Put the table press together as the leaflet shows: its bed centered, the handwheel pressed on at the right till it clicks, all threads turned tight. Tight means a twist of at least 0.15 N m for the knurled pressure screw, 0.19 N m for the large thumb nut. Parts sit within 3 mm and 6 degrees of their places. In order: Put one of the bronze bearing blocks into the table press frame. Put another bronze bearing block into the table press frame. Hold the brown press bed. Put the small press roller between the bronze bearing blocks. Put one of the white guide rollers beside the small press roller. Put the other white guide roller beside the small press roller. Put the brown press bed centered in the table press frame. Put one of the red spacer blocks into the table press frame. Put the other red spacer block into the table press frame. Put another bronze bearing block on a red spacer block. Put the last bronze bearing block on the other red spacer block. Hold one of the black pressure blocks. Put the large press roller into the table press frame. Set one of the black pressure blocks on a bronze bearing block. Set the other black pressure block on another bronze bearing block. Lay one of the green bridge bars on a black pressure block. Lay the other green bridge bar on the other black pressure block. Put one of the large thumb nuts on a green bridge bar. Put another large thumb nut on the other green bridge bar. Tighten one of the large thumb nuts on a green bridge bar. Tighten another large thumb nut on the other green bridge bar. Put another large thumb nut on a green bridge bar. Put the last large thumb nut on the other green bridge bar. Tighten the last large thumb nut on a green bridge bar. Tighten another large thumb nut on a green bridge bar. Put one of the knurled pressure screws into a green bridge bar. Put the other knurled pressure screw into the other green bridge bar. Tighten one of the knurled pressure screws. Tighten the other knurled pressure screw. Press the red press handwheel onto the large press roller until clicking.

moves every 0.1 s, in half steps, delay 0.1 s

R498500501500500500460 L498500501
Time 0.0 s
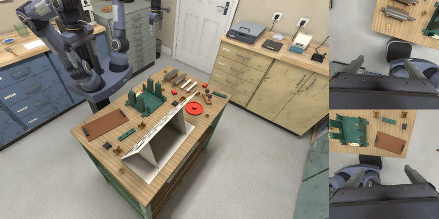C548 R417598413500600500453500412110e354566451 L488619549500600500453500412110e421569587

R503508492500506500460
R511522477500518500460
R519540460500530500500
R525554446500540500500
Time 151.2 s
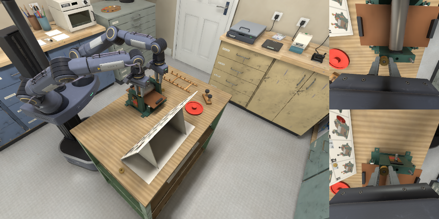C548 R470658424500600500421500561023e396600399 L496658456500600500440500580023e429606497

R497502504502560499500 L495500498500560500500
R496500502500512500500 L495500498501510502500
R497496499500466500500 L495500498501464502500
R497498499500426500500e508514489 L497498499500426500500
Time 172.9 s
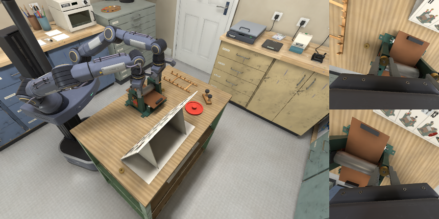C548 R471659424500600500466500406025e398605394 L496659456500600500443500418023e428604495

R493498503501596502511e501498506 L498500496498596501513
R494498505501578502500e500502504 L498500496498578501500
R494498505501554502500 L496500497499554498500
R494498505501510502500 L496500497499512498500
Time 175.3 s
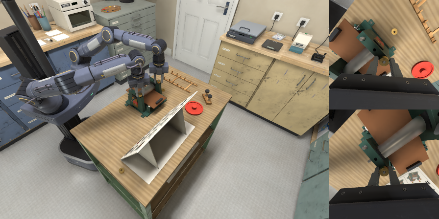C548 R470659424500600500593500536024e400611391 L496659456500600500599500511025e425601490

R497498499500500500500
R497498499500500500490
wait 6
R496498497500520500500 L496498500500522500500
R496498497500546500500 L496498500500546500500
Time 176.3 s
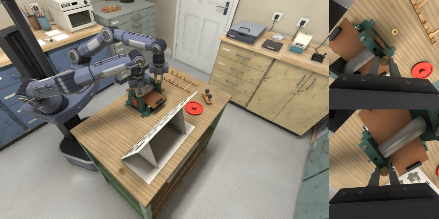C548 R470659425500600500595500531023e400611391 L496659456500600500600500505025e425601490

R496498497500570500500 L497498499500570500500
R496498497499590498500 L497498499500590500500
R496498497500600500500e499498503 L497498499500598500500
R495498498500600500500 L497498499500600500500
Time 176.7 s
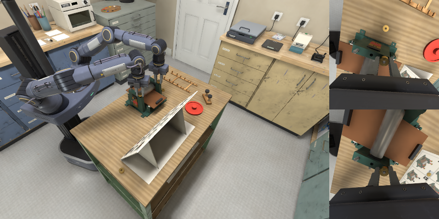C548 R470659425500600500596500471023e399609392 L496659456500600500585500447025e426602492

R495498498500604500500 L497498499500602500500
R495498498500602500500 L497498499500602500500
R495498498500600500500e501498506 L497498499500600500500
R493498499500602500500 L497498499500600500500
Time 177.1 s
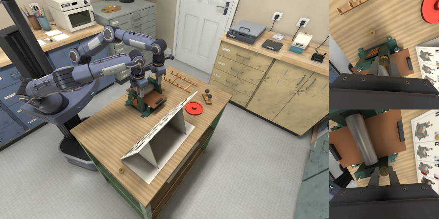C548 R471659424500600500549500413023e399608393 L496659456500600500524500403025e426602493

R493498499500602500500 L497498499500602500500
R493498499501602502500 L497498499498602501500
R494498501501602502500e502498508 L497498499498602501500
R492498502501600502500 L496498497500600500500
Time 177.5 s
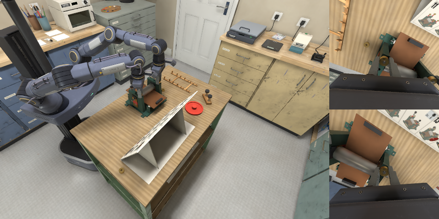C548 R471659424500600500476500403023e398606394 L496659456499600500451500413025e427604495

R492498502501600502500 L496498497499600498500
R492498502501598502513 L496498497497596499511
R493498503501580502500 L496498497500578500500
R493498503501554502500e504504505 L496498497500554500500
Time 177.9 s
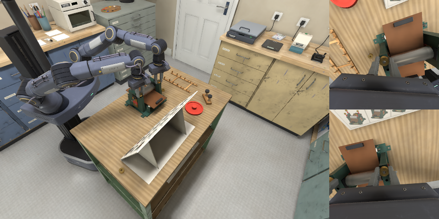C548 R470659424500600500419500441032e397604395 L496659456500600500407500464025e428604496

R496498500500510500500 L496498497500510500500
R499500498500468500500 L497498499500468500500
R498498501500432500500 L497498499500432500500
R497498499500410500500 L498498501500408500500
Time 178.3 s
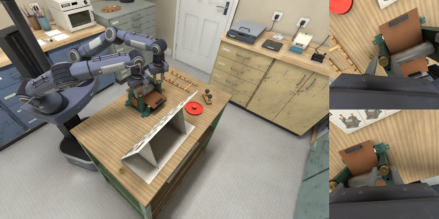C548 R470659424500600500431500428036e398604395 L496659456499600500414500449036e428604495

R496498500500400500500 L497498499499400498500e501502497
R497500499500400500500 L496498500499402498500
R497500499500402500500 L496498502500400500500
R497498499500400500500e508516494 L498498501500398500500
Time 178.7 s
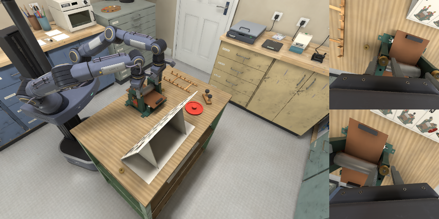C548 R470659424500600500499500400036e398606394 L496659456500600500473500404036e427603494

R498498501500400500500 L497498499500402500500
R498498501500402500500 L497498499500402500500
R498500501500398500500 L498498501500398500500
R497500499500400500500 L496500502500400500500
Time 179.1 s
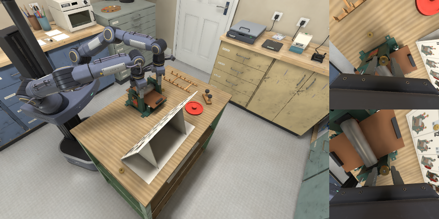C548 R470659424500600500568500427036e399608393 L496659456500600500546500411036e426603493

R497498499500402500500e505514493 L496500500500402500500
R497498499500398500500 L497498499500398500500
R497500499500400500500 L498498501499400498500
R496498502500402500480 L498498501499402498480
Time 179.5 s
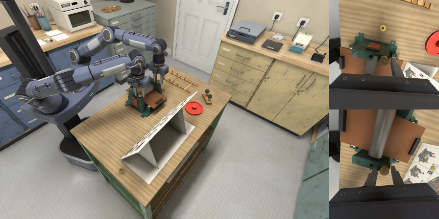C548 R470659424500600500600500493036e400610391 L496659456500600500594500467036e425601491

R496498502500422500500 L496496500500422500500
R498498501501444497500e507512497 L496498500500444500500
R499500498501470497500 L498500501500468500500
R497500499500490500500
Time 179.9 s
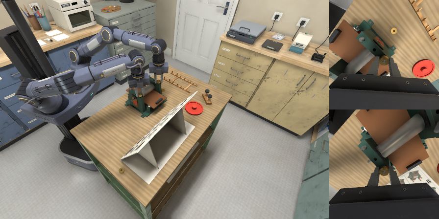C548 R470659424501600500593500536025e400611390 L496659456500600500599500511025e425601490

hold
hold
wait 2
R497500499500522500500 L496500502500522500500
R497500499500546500500 L496500502500546500500
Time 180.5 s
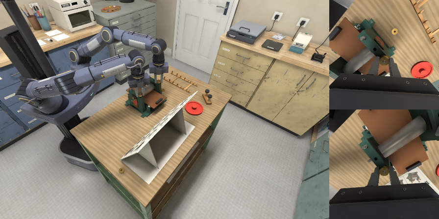C548 R470659424500600500594500535025e400611391 L496659456500600500600500509025e425601490

R497500499500570500500 L496500502500572500500
R497500499500590500500 L496500502500590500500
R496500500500600500500 L496500502500600500500
R496498500500602500500e500498504 L498500501500602500500
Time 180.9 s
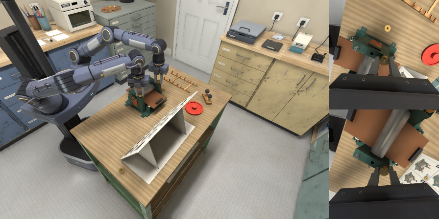C548 R470659424500600500598500479025e399609392 L496659456500600499589500454025e425601491

R496498500500600500500 L498498501500600500500
R496498500500604500500 L498498501500602500500
R496498500500602500500 L498498501500600500500e511514510
R494498501500600500500 L500498500499600498500
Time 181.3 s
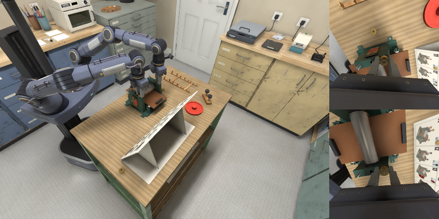C548 R470659424500600500557500418025e399608392 L496659456499600500533500406025e427603494

R494498501501602502500 L499498498499600498500
R494498501501602502500e502500508 L499498498499600498500
R494498501501602502500 L499498498499602498500
R494498501501602502500 L499498498499602498500
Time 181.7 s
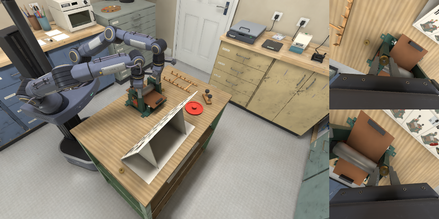C548 R471659424500600500485500401025e398606394 L496659456499600500460500408025e428604495

R494498501501600502500 L496498497500602500500
R495498503500598500500e501496506 L496498497500598500500
R495498503500582500500 L495498498500582500490
R495498503501558502500 L496498500500560500500
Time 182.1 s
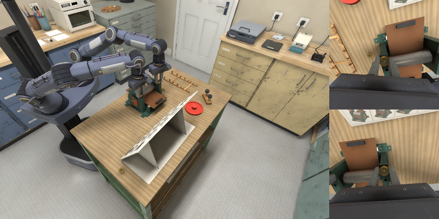C548 R470659424500600500423500436025e397604395 L496659456500600500410500457024e428604496

R495498503501530502500 L496498500500534500500
R496498500500512500500
hold
hold
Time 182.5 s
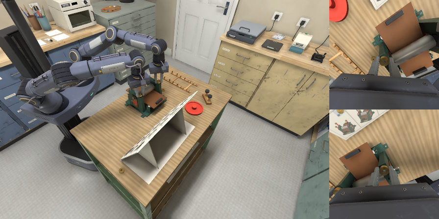C548 R470659424500600500412500453025e397604395 L496659456500600500403500476025e428605496

hold
hold
R497498499500536500500 L496498500500538500500
R497498499500566500500 L496498500500568500500
R497498499500550500500 L497498499498552501500
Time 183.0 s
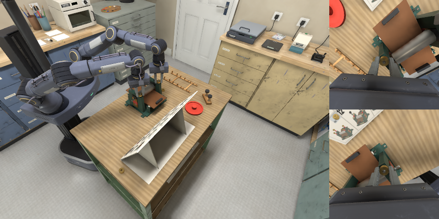C548 R470659424500600500403500476024e397603396 L496659456500600500400500501025e429605497

R496498500500518500490 L497498499500520500500
R496498500500504500500 L496498500500504500500
hold
hold
hold
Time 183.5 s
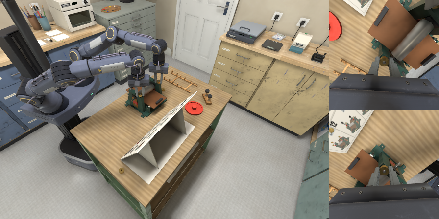C548 R470659424500600500401500484023e397603396 L496659456500600500400500510025e429605497

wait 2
R496498500500538500500 L496498500500536500500
R496498500500568500500e502502504 L496498500500568500500
R496498500500552500500 L497498499500552500500
R495498498500522500500 L497498499500520500500
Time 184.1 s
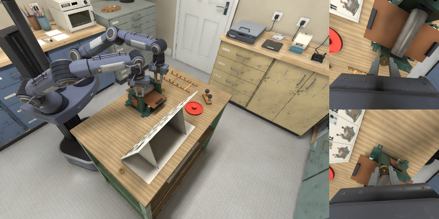C548 R470659425500600500401500513024e397602396 L496659456499600500408499539024e429606497

hold
R495498498
R497498499500500500500
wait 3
R497498499500500500512 L498498501500502500513
hold
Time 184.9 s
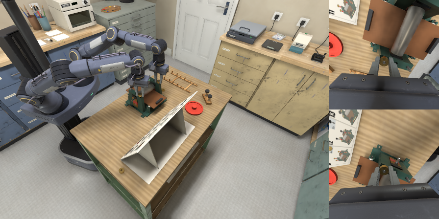C548 R470659425500600501401500515024e397602396 L496659456499600500409499541023e429606497

hold
hold
hold
L496500500
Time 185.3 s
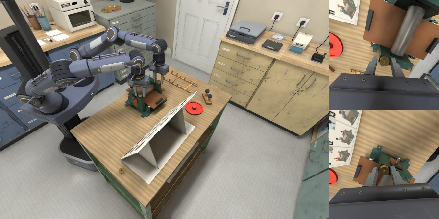C548 R470659424500600501401500515036e397602396 L496659456499600500409499541036e429606497

L496498500
R496480500500502500500 L496480500
R494456496500504500512 L496460500500498500512
R492450479500504500500 L500454509500486500500
R488464457502504499500 L505464520500472500500
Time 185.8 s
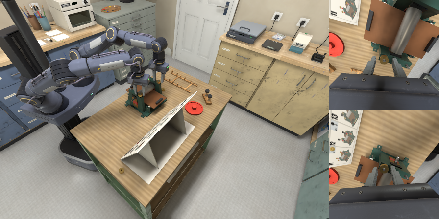C548 R470653424500600501401500517036e395600397 L496653456499600500408499540048e429605495

R483480428504506498500 L512478539502458499500
R478492408506508499500 L517492554502448499500
R476502394506508499500 L520508559500444500500
R478508393505508497500e467498431 L520524555500444500500
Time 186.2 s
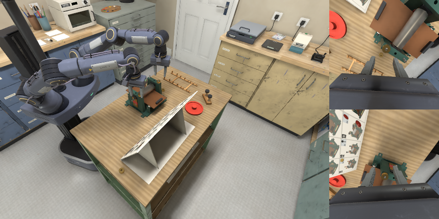C548 R467650407501600504402500522048e388597385 L500650465500600500400500508048e430606498

R476510394504508498500e469504435 L515544546500442500500
R476510394504508498500 L510560535500438500500
R477512396505508497500 L504568522500436500500
R477512396506508499500 L501572515499436498500
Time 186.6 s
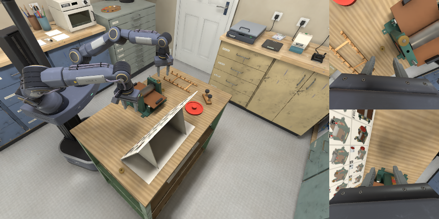C548 R462652384503600507404501527048e381597372 L503661474499600500407499463048e431608504

R477512396504508500500 L500570509499440498500
R476512394504510498500 L500568504500444500500
R478512398505508497500 L498556501500466500500
R477512396505508497500e493528461 L496546500500488500500
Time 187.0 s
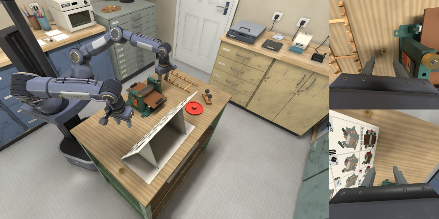C548 R457655361505599511406501534048e376599364 L504676475499600500430499428048e432609506

R477514396504508498500e496534464 L497526499
R477512396504508498500e502540468 L498510501500500500500
R478516398504508498500
R480524399504508498500
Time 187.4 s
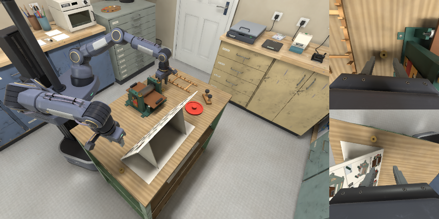C548 R452658339507599514408501539048e375607356 L504681475499600500432499426048e433610507

R489538412504508498500
R499552432504508500500
R511564468504508500500
R521572501504506498500
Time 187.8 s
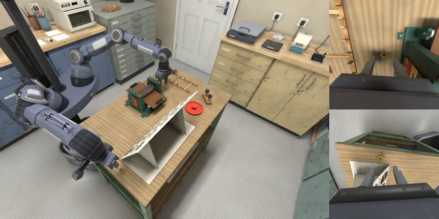C548 R451668321508598518411499545048e382622354 L504681475499600500432500426048e433610507

R517562516501504497500
R508552516
R501528511
R499508507
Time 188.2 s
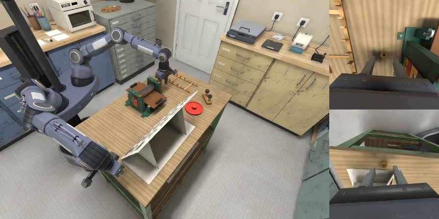C548 R454681323510598519412500547048e381623352 L504681475499600500432499427048e433610507

R499498503
hold
hold
hold
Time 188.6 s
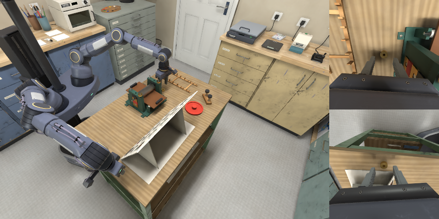C548 R455681324510598519412500547048e381623352 L504681475499600500432499427048e433610507

hold
R497498504
R498498505
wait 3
R501514506 L499514503
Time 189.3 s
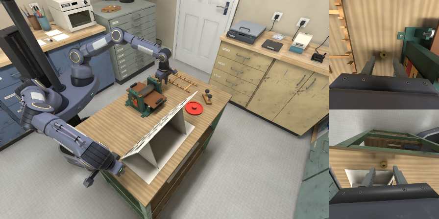C548 R455681324510598519412500547048e381623352 L504681475499600500432499427048e433610507

R503528510 L498530501499500498500
R503536510 L498538501
R502534508 L498536501
R502530508 L499532503
